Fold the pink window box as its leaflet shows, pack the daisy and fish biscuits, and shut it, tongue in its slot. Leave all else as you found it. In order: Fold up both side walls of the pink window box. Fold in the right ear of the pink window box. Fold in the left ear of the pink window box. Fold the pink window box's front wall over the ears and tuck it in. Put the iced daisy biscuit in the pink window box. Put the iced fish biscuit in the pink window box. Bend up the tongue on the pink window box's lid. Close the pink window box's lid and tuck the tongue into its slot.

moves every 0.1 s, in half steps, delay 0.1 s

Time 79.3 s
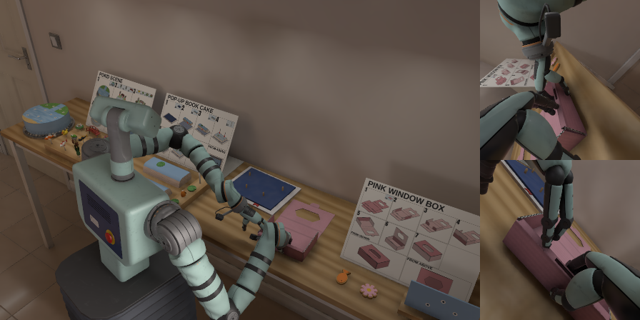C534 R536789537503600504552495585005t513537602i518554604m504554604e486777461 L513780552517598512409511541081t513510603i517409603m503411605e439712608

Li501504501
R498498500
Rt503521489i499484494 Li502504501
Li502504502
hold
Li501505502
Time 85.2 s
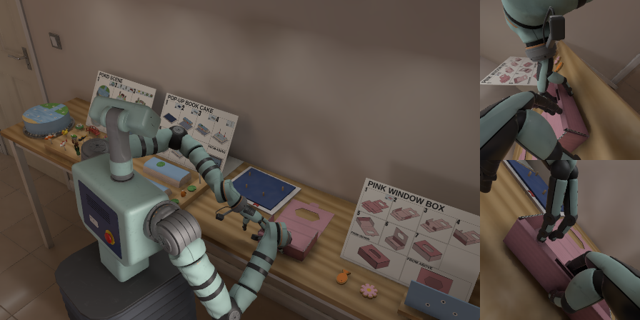C534 R537790538502600504548495587006t513533603i518552604m504552603e487777461 L513779552518598511408513538081t513510603i517421606m503411605e438713608

Rt501506497
R500496502i499496498 L500508506
Rm500501500 Li500504501
L500506504
Ri500496499 Li501503500
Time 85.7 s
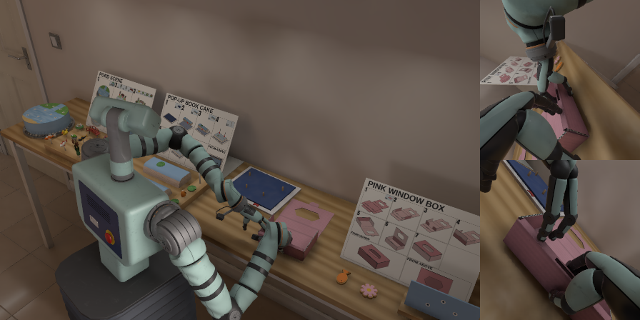C534 R537790538502600504548495587007t513533602i518552604m504553603e487777462 L514779553518598511408512538081t513510603i517421607m503411605e438713609

Rm500500501 L498504502
Rt501505498 Li501502500
Ri500496499 Li500504501
L496504502
Rt501505499
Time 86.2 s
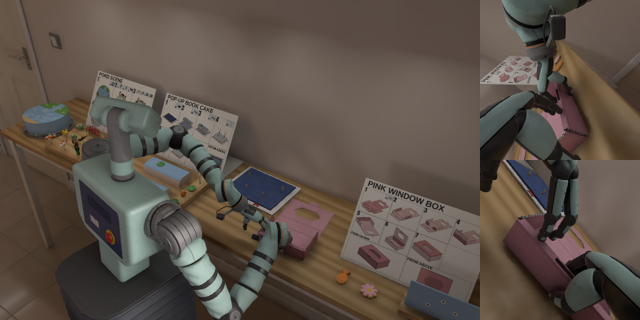C534 R537790538502600504548495587007t513534602i518553604m504554604e487777461 L514779553517598512408512538081t513510603i517421606m503411605e439712608

L498508504i501503500
L498512504i501502500
L498514502
Rt501504499 L498514502
hold
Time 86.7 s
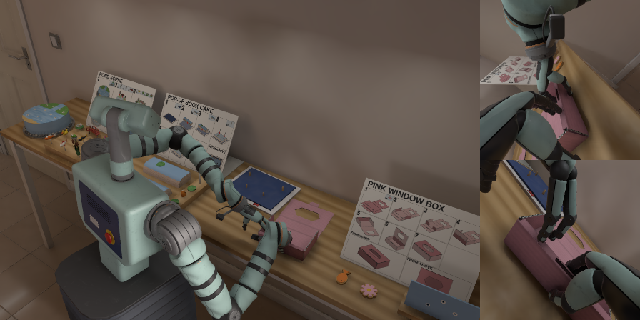C534 R537789538503600504548495587007t513534602i518553604m504554604e487776461 L514779553518598512408512538081t513510603i517420606m503411605e438713608

Rt501503498
Li501504501
hold
Li502505501
Rt501503499
hold
Li502505501
Ri500496499
Li502506501
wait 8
Rt501503500
Li502506501
hold
hold
